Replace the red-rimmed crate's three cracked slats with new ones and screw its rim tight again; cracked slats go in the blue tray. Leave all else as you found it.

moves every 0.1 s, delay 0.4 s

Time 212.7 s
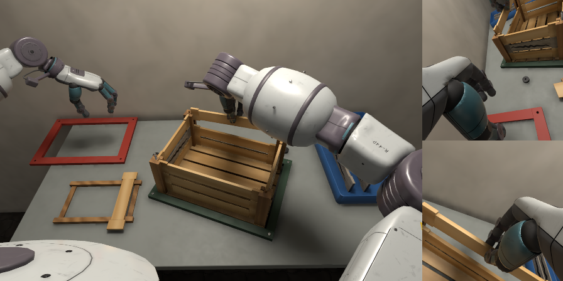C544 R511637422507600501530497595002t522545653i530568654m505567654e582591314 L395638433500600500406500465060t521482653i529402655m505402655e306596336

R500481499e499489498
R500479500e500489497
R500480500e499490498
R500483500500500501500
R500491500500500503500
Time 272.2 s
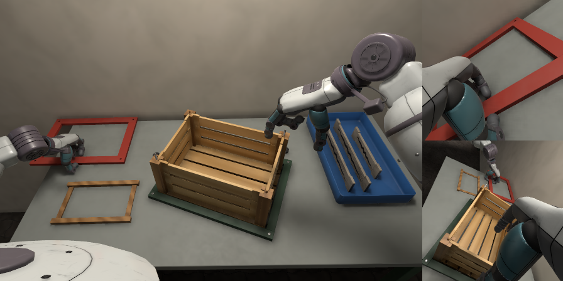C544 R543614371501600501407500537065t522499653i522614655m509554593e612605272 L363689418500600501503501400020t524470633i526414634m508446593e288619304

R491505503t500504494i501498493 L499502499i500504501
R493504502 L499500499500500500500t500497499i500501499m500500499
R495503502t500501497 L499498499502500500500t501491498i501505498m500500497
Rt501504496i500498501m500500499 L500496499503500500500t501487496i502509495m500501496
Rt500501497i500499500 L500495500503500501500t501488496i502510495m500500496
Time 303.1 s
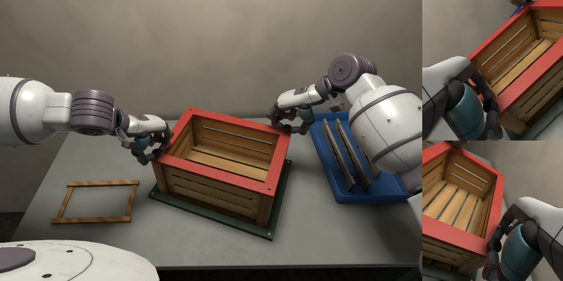C544 R551640407500600500413500550010t524536633i526578635m509555579e602615293 L453641384500600500443500418011t524465633i526422635m509444578e323580350

R501500500500523500500 L500501501500523500500
R501500499500531500500 L501501501500531499500
R501500499500535500500 L501501501500535499500
R501500499501537500500e511487480 L501501501500537500500e497512500
R501500499501537500500 L501501501500537500500
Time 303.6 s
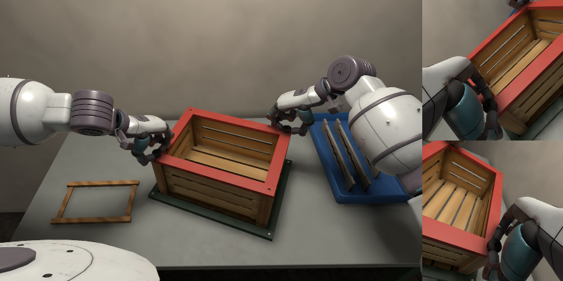C544 R551642408500600500417500556010t524536633i526578635m509555579e603615291 L453641384500600500437500422011t524465633i526423635m509444578e322581349

R500500498500537500500 L501501501499537499500
R500500499500537500500e501496498 L502502501499537499500
R500500499500539499500 L501501500499539500500
R500500499500542499500 L501501500499543500500e524508524
R500500499500546499500 L502502500499546500500
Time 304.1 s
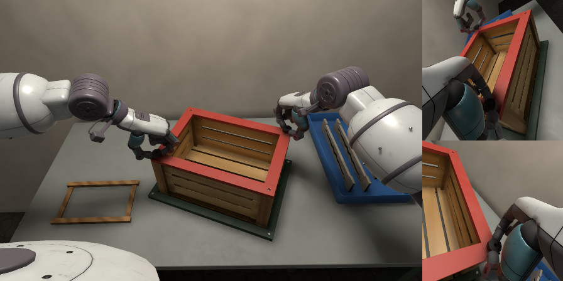C544 R552641407500600500464500593010t524535633i526578635m509555579e608610281 L454641384499600501404500472011t524465633i526422635m509444578e319587348

R499500499500550499500e482490529 L502502500499550500500
R499501499499554498500 L502501500500554501500e545503534
R499500499499557498500 L501502499500557501500
R499500500499558498500e463492547 L501502499499558501500
R498501500499555498500e462477542 L501501499499556502500
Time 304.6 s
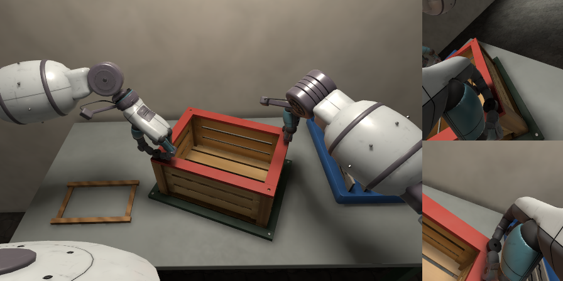C544 R552641406499600500536500593010t524535633i526578635m509555579e606606285 L454642383500600501410500544011t525465633i526422635m509444579e329590358

R498501500498551498500e461453534 L501501499500551502500e533498516
R498500500498550499500 L500502499500550501500
R498499500498553499500e451436527 L499502499500553502500e541485513
R499500501498552499500e450444524 L500502499501552502500e536472506
R500498501499543499500e458462519 L499501499501543501500e527461499
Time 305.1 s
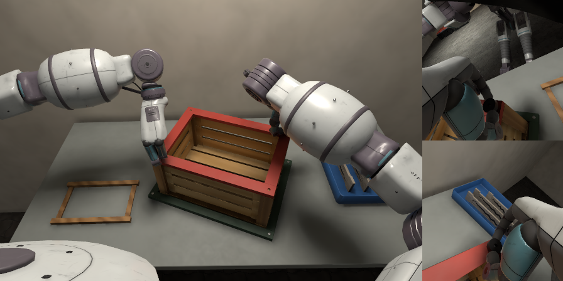C544 R551642406498600502595501531010t524535633i527578635m509555579e592601305 L454642383502600500478500597011t524464633i526422635m509444579e352591372

R500499501499530500500e472481513 L500501500500530501500
R501499501499515501500 L500501500500515502500e510486499
hold
R501500500
L500501500501500500500
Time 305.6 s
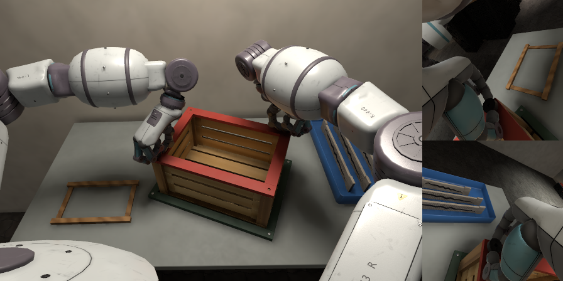C544 R550642405500600501583500444010t524535633i527578635m509555579e571574318 L454642382501600500563499578011t524464633i526422635m509444579e369581376

hold
hold
Rt502504499i501496499e498495499 Lt500497499i501504498
R501499500t500501500i500499500 L500500500t500499500i500501500
R501498500t500499500i500501500e495491500 Lt500501500i500499500
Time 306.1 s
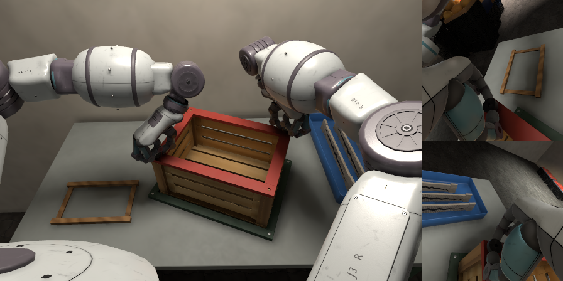C544 R550641406500600501571501429011t523535633i526578635m509555579e567572320 L454642382500600500577500564011t524465633i526422635m509444579e372577376

R501498500499498500500e494489499 L500499500500498500500
R501498500500489500500t500499499i500501499e500488495 L500499500500489500500t500501500i500499500
R501498500500477500500t501499499i500501499 L501499500500476500500t500502500
R501498499500461501500t500495500i499504500e518485480 L501499501500461500500t500505500i499496500
R501499499500450501500t501494500i499506500m500499506e530489471 L501499501500450500500t500507500i499492500m500501506
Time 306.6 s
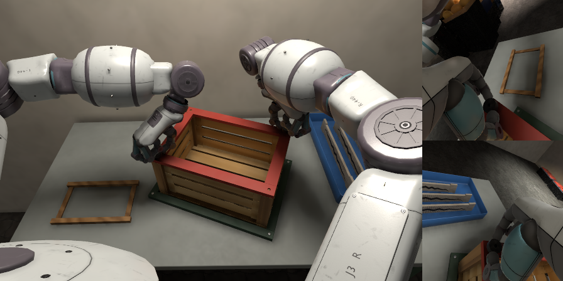C544 R550641405500600501571500429011t523535634i526578635m509555579e566570320 L454641382500600500577500564012t525465633i526422635m509444579e372577376

R501499499500444500500t500496500m500500507 L501499501500444499500t500504500i499492499m500500507
R501499499501443500500t501500500m500500507 L501499502500443499500t500499500i500496500m500500507
R501499500501443501500m500500507e551517458 L500498502500443499500i500501500m500500507
R501499500501443501500t501502500i500501501m500500506e553529457 L499499502500443499500t500498500i500502500m500501506
R502500501501444501500t500501500m500500505 L499499502500444499500i500501500m500501505
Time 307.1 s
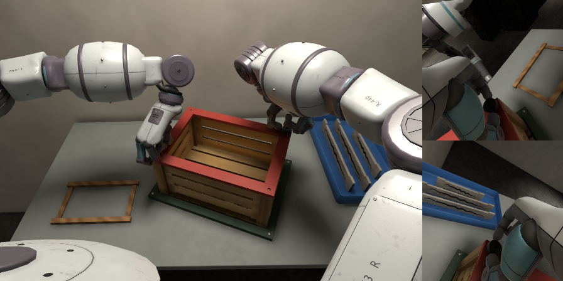C544 R551641406500600500593500464017t523531634i526581635m509555579e572564312 L454641382499600501544500590018t524469633i526418635m509444579e365577374

R502500501501446501500e539522458 L499499502500445498500m500501503
R501500501501450502500 L499498501500450498500
R500499501501454502500e524520471 L498499500500455498500m500500501e463500471
R501500502501458502500 L499499500501458498500
R501500502501461502500 L499500501501461499500
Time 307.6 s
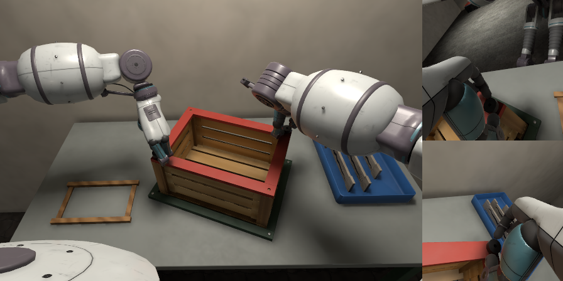C544 R552640406501600499573500568020t524530634i525586635m509554592e595572291 L454641383498600501439498579020t524470633i525414635m509445591e342577363

R501500502500463502500e509517492 L499499500501464499500
R501500501500465502500 L499499499501465499500
R500500502500466502500e502514503 L499499499501466499500
R500500501500468501500 L499499499501468500500
R499499502500468501500 L499500499501469500500e504475489
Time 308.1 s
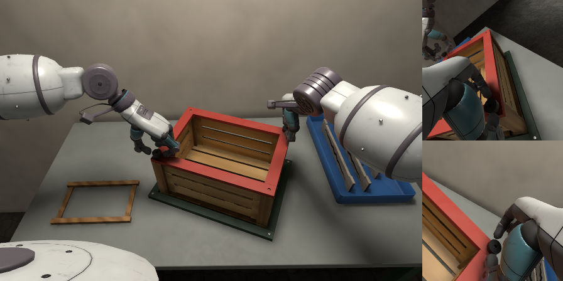C544 R551640407501600500501500600020t524530634i525586635m509554593e605581278 L454641384499600500400499510020t524470633i525414635m509446593e325573349

R499501501500468501500 L499500499501468500500
R499501502499468501500e492517520 L499500499501467500500e510481497
R499501501499467501500 L499500499501467501500e511495507
R499500501499466501500 L499500499501466501500e511507516
R498500501499461500500 L499500500501461501500e518511525
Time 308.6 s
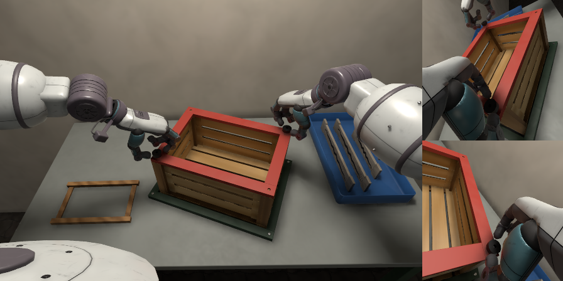C544 R551640407501600501444500583020t524530634i525586635m509554593e606589281 L453641384500600499413500451020t524470633i525414635m509446593e323562341

R497500501499456500500 L500500500501456501500e528512533
R498500501499452500500 L500500499500452501500e540500534
R498500500499449499500 L500500498500449501500e555482530
R498500499499446499500 L501500498500447502500
R498499498498445499500e450495545 L501499498500446503500e567471522
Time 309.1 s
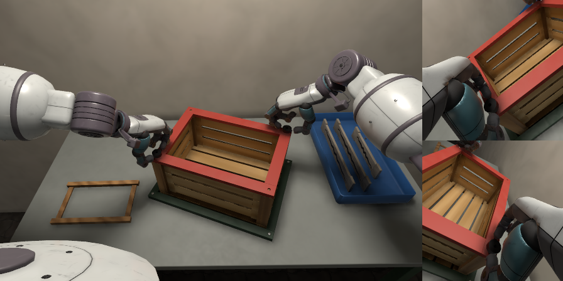C544 R551640407500600501406500534020t524530634i525586635m509554593e600597293 L453640384501600500458500409020t524470633i525414635m509446593e329560346

R497500499498451498500e454479536 L501499498500451503500
R497499500499462498500 L501500498501461502500
R498498499499473498500e470457513 L500500498500473502500e524493507
R500498498499486498500 L500499498500486502500
hold
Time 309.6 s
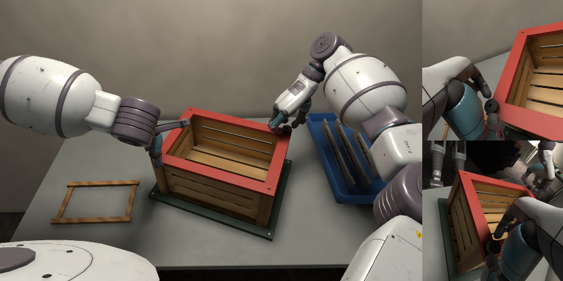C544 R550640407498600502416500445020t524530634i525586635m509554593e581599316 L453640383502600499547499412020t524470633i525414635m509446593e355553359

hold
hold
hold
hold
R499500500
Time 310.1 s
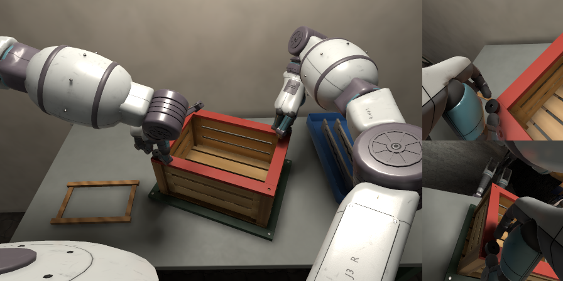C544 R549640407500600501446500416020t524530634i525586635m509554593e570585323 L452640382500600501579500439020t524470633i525414635m509446593e368550362

L500500500
hold
hold
Rt500503500i500497500 L499501501t500498500i500502500
R500501501t500505500i500495500 Lt500495500i501505500
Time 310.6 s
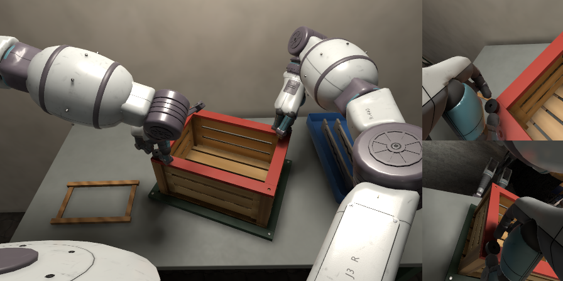C544 R550640407500600500445500416020t524530634i525586635m509554593e569585323 L453640382500600500579500438020t524470633i525414635m509446593e368550362

R500502501i501495500 L500502500
Ri501495500 L501502500t500498500i501505500
R500502500t500502500i501495500 L500502501t500502500i500505500
R500502500t500497500i500495500 L499502501499500499500t500503500i500505500
R500503500t500499499i500498499 Lt500501500i499500500
R500503501500502500500t501504498i501495498m500500497 L500502500500502500500t500496499i500502499m500500499
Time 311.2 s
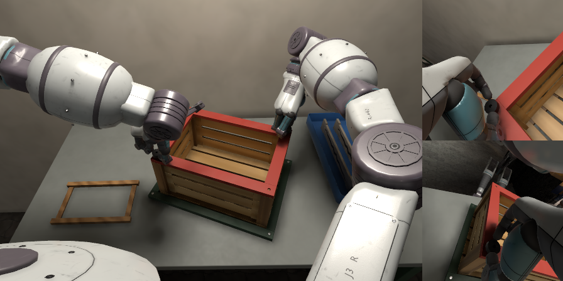C544 R550640407500600500445500416015t524533634i526583636m509554593e569586323 L452641383500600500579500438016t524467634i526417635m509446593e368550362

R501502501500512500500t501509497i502492496m500499496e506498496 L501502501500512500500t501491497i501506497m500501496
R501501501500525500500t501509497i502491496 L501501501500525500500t501491497i501507497
R501501502500541500500t501509497i502490496m500500496e530498478 L499500501500541499500i501507497m500500496e458512489
R502501502500553501500t501509497i501490496m500500496 L499500502500553499500t501493498m500500496
R502500501500556501500m500500496e547492456 L500500502500556499500i501508496m500500496e434531481
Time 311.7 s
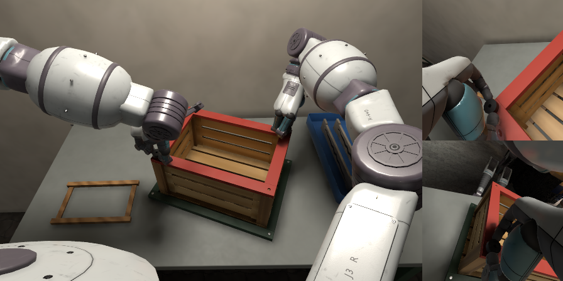C544 R549641407500600500445500417012t524534633i526578635m509554592e569586323 L452641383500600500578499438014t524468633i526422635m509446593e367550362

R502501500500555501500m500500496 L500500501501554499500t500493497m500500496
R502500501501551501500m500500496e539486453 L500500501500550498500t500491497i502511496m500500496
R502500500502547502500e532482454 L500500501500546498500e451528475
R501501500502544501500m500500497 L500500501500544498500m500500496
R501501499501541501500e517477464 L501500501500541498500
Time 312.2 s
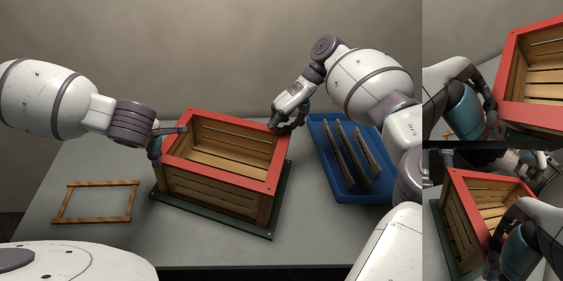C544 R550641408502600499403501475009t524536633i527577634m509554585e584584310 L453642383499600499516499401010t525465633i526422634m509446586e346558357

R501501499501538501500m500501498 L501500501499537498500
R501501499501536501500e501465475 L501500501499535498500m500498498
R501501499501533500500 L501500501499533498500
R500501499501528500500i502491497m500501499 L500500501499528498500
R500501499501525500500e482460492 L500500501500525499500
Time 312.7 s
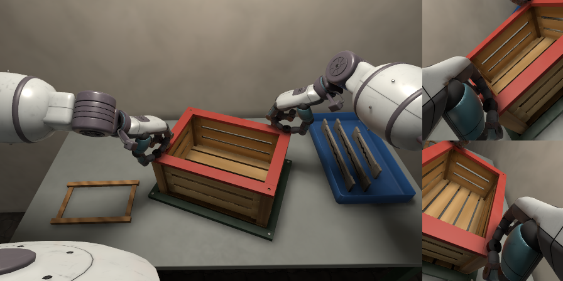C544 R551641408501600499416501554009t524536633i526577634m509554580e597574289 L453642384499600500438499421010t524464633i526423635m509446580e324571347

R500501499500524499500 L501500501500524499500e501513506
R500501499500524499500e479466497 L501500501499523499500
R500501499500524499500e492486496 L500500501499523500500
R501501499500525499500e498495497 L502500501499524500500
R501501499500525499500e497497501 L502500500499525500500
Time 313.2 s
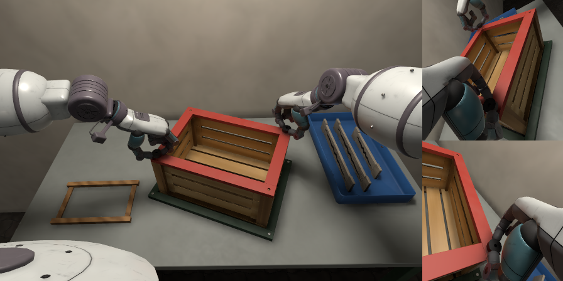C544 R551641407499600500457500590010t523536633i527577635m509556579e593556280 L453642384500600501406500466011t524464633i526423635m509444578e320578346

R500501499500525499500e496497503 L502500500499525500500
R500501499500525499500e495497505 L502500500499525500500
R500501499500530499500e496503510 L502500500499529500500
R500502499500537499500e499514516 L502500500500536501500
R500502499500542499500e500523523 L502501500500542501500
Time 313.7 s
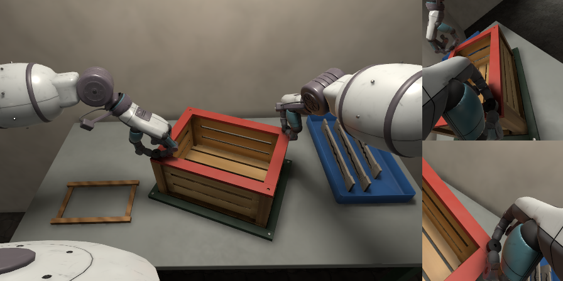C544 R551641407499600500499500600010t523536633i527577635m509556579e588547280 L454642384501600500400501509011t524465633i526423635m509444578e323583351

R500501499500547499500t503509497i501490496e491519531 L502501499499547501500
R500501500499552499500e480515539 L502501499499551501500
R499501500499555499500e477522545 L501501499500554501500
R498502500498555499500e476529547 L501501499500555501500
R499502500498556499500 L501501499500557502500e549489521
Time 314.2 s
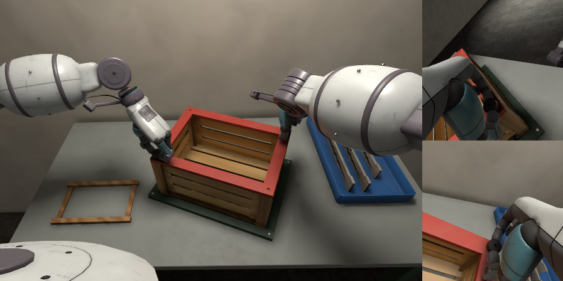C544 R551641406499600500555500583010t523536633i527577635m509556579e588552285 L454642384501600501422500563011t525465633i526423635m509444578e334585360

R498502500498559499500e460511543 L500501499500559502500
R498501500498555498500e460508538 L499500498500554502500
R498501501498544498500 L500501499501543502500e530490508
R499501501498529499500 L500501500501529502500e520483502
R500501500499514500500 L500500500501514502500
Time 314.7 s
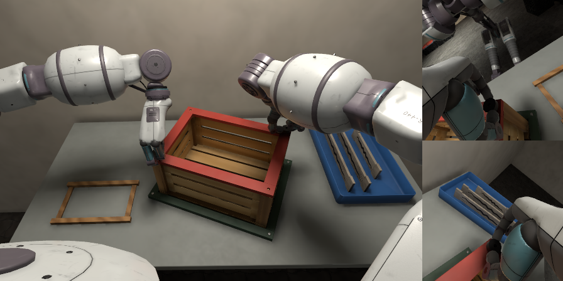C544 R551641406498600501600502503010t524535633i527577635m509556579e578562306 L454642383502600500507500600011t525464633i527423635m509444578e357584373

hold
hold
Rt502508497i501492497 L500500500t500492497i501508496
R501500500t500503499i500497499 L501499500t500497499i500503499
R501499500t500499500i501500500 Lt500501500i501500500
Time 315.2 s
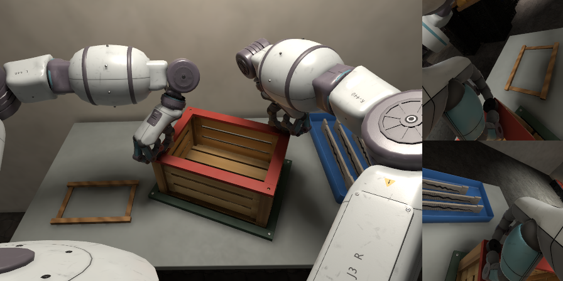C544 R550641406500600501580500440010t524535633i527577635m509556579e566566318 L454642382501600499566500575011t525464633i527423635m509444578e369578375

R501499500500498500500i500501500 L500499500500499500500i501500500
R501499500500488500500t500499500 L500498500500489500500t500501500i500500499
R501499500500475501500t500499500i499501500 L501498501500475500500t500501499i499500499
R502499500500460501500t500497499i500502499e521485476 L501498501500459500500t500503499i499498499
R502499500500447500500t500493501i499507499m500499503 L501499501500447500500t500507500i499493499m500501504
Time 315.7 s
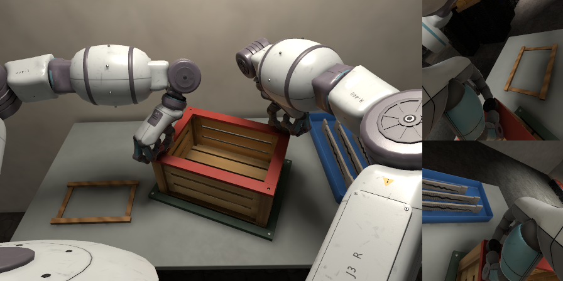C544 R550641406500600500580500440011t524535633i526578635m509556579e566566318 L454642382500600500567500575012t525465633i526422636m509444578e370578375

R501498499501441500500t499493500i499508499m500499508e539489459 L500499502500441500500t500506500i499492499m500501507
R501499499501439501500t499497500i499505501m500498509 L499499502499439500500t499502500i499494500m500500507
R502499500501439501500t500502499m500499509e547506452 L499499502500439499500t500498500i500499501m500500508
R502499501501440501500t500504500m500500506 L499499502500440499500m500500507
R501498501501445502500m500501504e540518458 L499499502500445498500m500501506
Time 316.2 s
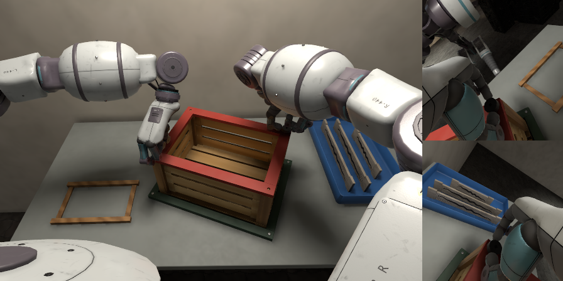C544 R551641406500600499599500490017t525531633i526581635m509555579e574562309 L455641383500600500519500598018t525469633i526418635m509444579e362578373

R501500501501450502500 L499499501500450498500t500499500
R500499501502455502500m500500502e527521472 L499500501500455498500
R501500501501460502500 L498499501500460499500m500500501
R501500502501463502500 L498499500501463499500e478492476
R500501502501464502500e514531494 L499500500501465499500
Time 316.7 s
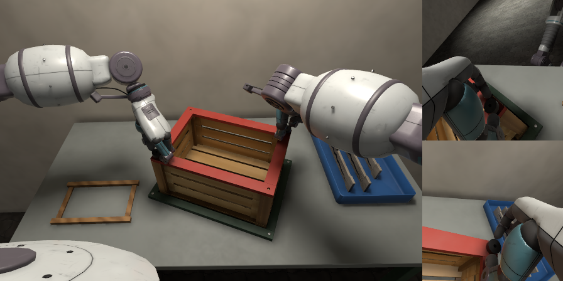C544 R551641406501600499565500576020t524529633i525587636m509554591e595565287 L454641384498600500430499571021t524470633i525414635m509445590e337577360

R500500502501466502500e512534498 L499500500501467499500
R501500502500468502500 L499499500501468500500
R500500501500468501500 L499499499501468500500
R499500501500468501500 L498500499501469500500
R499500501500469501500 L498500499501469500500e507476491
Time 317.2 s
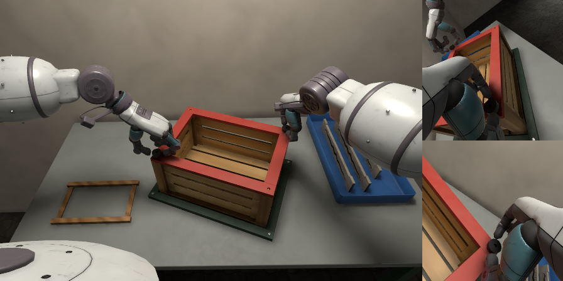C544 R551640407501600500488500599019t524531634i525586636m509554593e604577278 L454641384500600499400500497020t524470633i525414635m509446593e324572347

R499500502500469501500 L499500499500469501500e510480497
R499501501499468501500 L499501499500468501500e510493505
R499501501499466500500 L499500499501466501500e511508515
R498500501499461500500 L499501499501461501500e514516525
R497499501499457500500 L499500500501457501500e526506529
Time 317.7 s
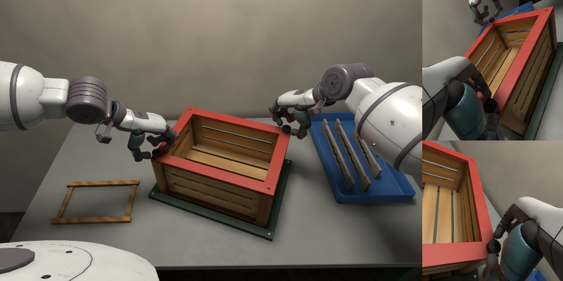C544 R551640407501600501436500577019t524531634i525586636m509554593e606591282 L453641384501600499418500443020t524470633i525414635m509446593e323560340

R498501501499454500500 L499501500500454502500
R499501500499450500500e459500547 L501500499500451502500e556469524
R499501499499447499500e453493548 L501500498500447502500
R498499499499443498500 L500500497500443502500
R496499499499447498500e452484538 L500500498500447503500
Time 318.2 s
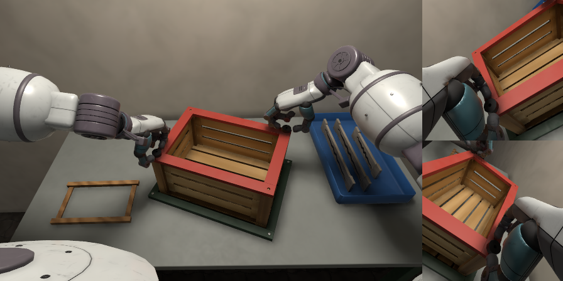C544 R550640408500600501402500521019t524531634i525586636m509554593e598598297 L452641384501600499470499404020t524470633i525414635m509446593e331562348

R497500500499459498500e460466526 L501500499500459503500
R500497499499472498500e467456514 L501500498499471503500
R500497498499485498500 L500499498499485502500
R500498499 L500499499500495501500
L500500500
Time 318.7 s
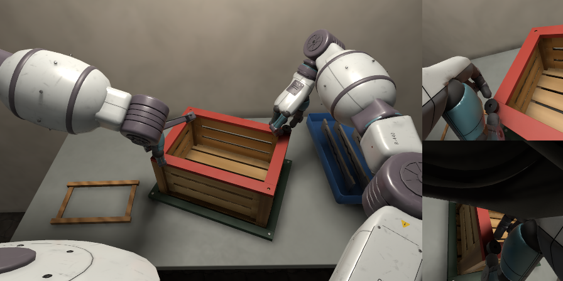C544 R550641407498600501426499433019t524531634i525586636m509554593e577596320 L453641383502600500560498420020t524470633i525414635m509446593e360547357

R501500501500500499500
hold
hold
hold
hold
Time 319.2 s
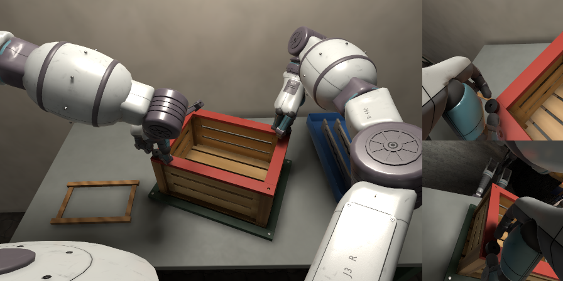C544 R549640407499600500446500416019t524531634i525586636m509554593e569585324 L453640383501600500579499439020t524470633i525414635m509446593e369545359

R501500500i500499500 Li500501500
Rt500503500i500496500 Lt500496500i500504500
R500501500t500504500i501495500 L500501500t500495500i501505500
R499502500t500504500i501495500 L500502500i501505500
Ri501495500 Li501505500
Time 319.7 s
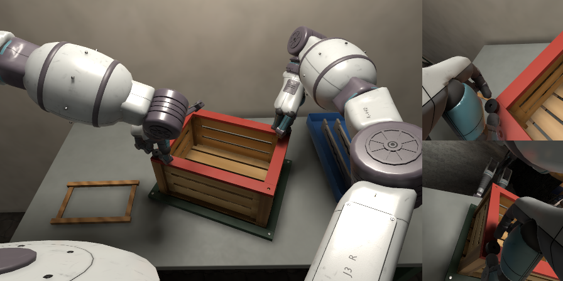C544 R550640407500600500446500416019t524531634i525586636m509554593e569585324 L453640383500600500579500438020t524470633i525414635m509446593e369545359

R500502500t500497500i500495500 L500501500t500503500i500505500
R500502500i500495500 L500502501t500503500i500501500
R500503500t500501499i500498499 Lt500498499i500503498m500500499
R500502501500502500500t501506498i501495497m500500497e499497500 L500502500500502501500t500493498i501506497m500501496
R501502501500512500500t501510497i502492496m500499496e506497495 L500501500500512501500t501490497i502509496
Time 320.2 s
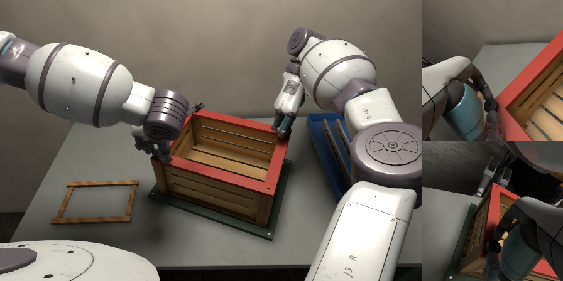C544 R550640407500600500446500416012t524534634i526580636m509554593e569585324 L453641383500600500579500438012t524465633i526420636m509446593e369545359

R501501501500525500500t501509497i502491496 L500500501499525500500m500500496
R501501501500541500500t501510497i502490496m500500496e531500477 L500500501499541499500t501491497i502510496m500500496
R502501501500553500500m500500496e543495463 L500500501500553499500m500500496
R502500501500557501500m500500496e547490455 L500500501500556498500t501491497m500500496
R502500501501555501500m500500496 L500500501500554498500m500500496
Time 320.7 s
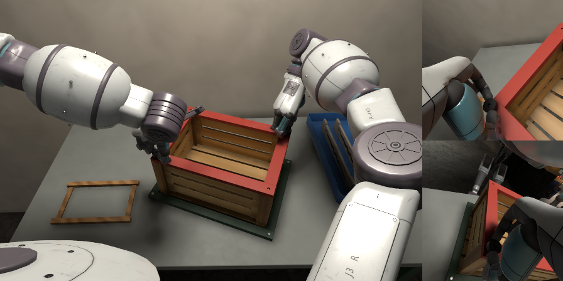C544 R550641407501600500436500423010t524535633i527577635m509554590e569585323 L452642383499600500571500430010t524465632i527423634m509446589e368546359

R502501500501551502500e540487452 L500500501500550498500
R502500500501547502500m500500496 L501500501500546498500m500500496e452528478
R502500499501544501500 L501500501500543498500
R501501499501540501500m500501497e516476464 L501500501500540498500
R501501499502537501500 L501500501499536498500m500498498
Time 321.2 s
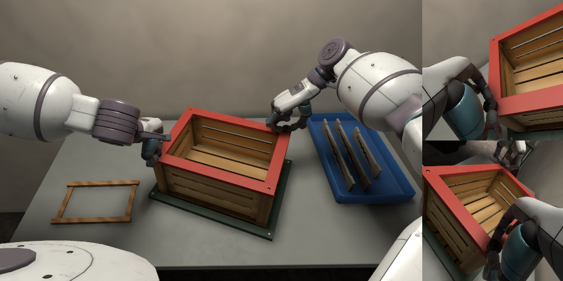C544 R550641408502600499400502503009t524536633i527577634m509554584e588581305 L452642384499600499488499401009t524464633i527422635m509446583e341557353

R501501499502535500500e501466475 L500500501499534498500
R501501499501533500500m500501498 L501500501499532499500
R500501499501528500500e487461487 L501500501500528499500e495515502
R500501499500524500500 L501500501500524499500
R500501499500523500500 L500500501499522499500
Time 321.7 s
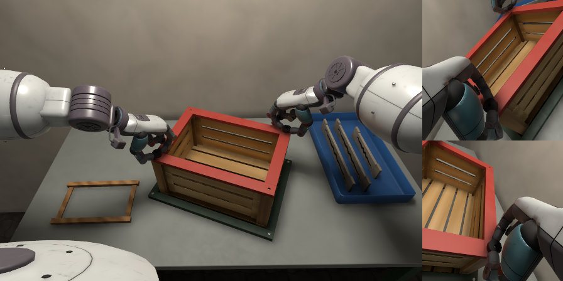C544 R551641408500600499428501569009t523536633i527577635m509555580e597570286 L453642384499600500425499434010t524464633i527422635m509445579e323569345

R500501499500523500500e482470496 L501500501499522500500
R500501498500523499500e492486497 L500500500499523500500
R500501498500524499500e499496497 L501500500499524500500
R500501499500525499500e499498499 L501500500500525500500
R500501499500525499500e497497502 L501500500500525500500
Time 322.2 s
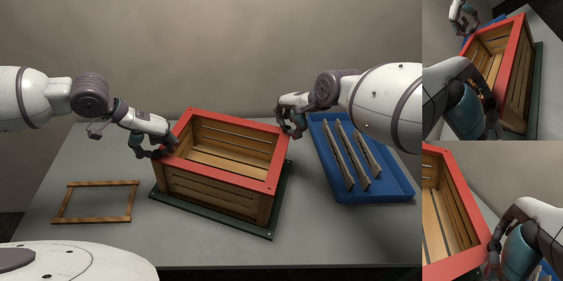C544 R551641408499600500468500595010t523536633i527577635m509555578e590551281 L454642384500600500403500476011t525464633i527422635m509444578e320576346

R500501499500525499500e496498504 L501500500499525500500
R500501499500528499500e497503508 L501500500499527500500
R500501499500535499500e500512513 L501500500500534500500
R500501499500541499500e502523521 L501500500500540500500
R500501499500546499500e492518529 L501501499500545501500
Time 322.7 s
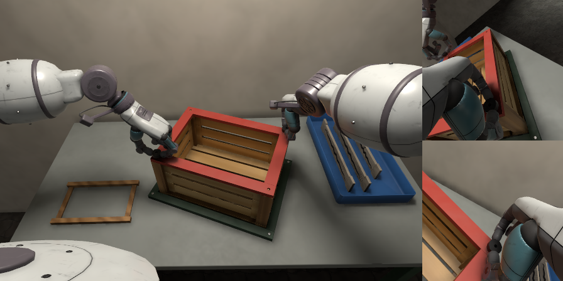C544 R551641407499600500510501599010t523536633i527577635m509555578e588547280 L454642384500600500402500520011t525464633i527422635m509444578e324580351

R499501499499550499500t503509497i501491497e481513537 L501501499500550501500
R498501499499554498500e473513543 L501501499500554501500
R499501500499555498500 L501501499499555501500
R499501500499556499500 L500501498500556502500
R498501500498558499500e458508543 L499501499501557501500
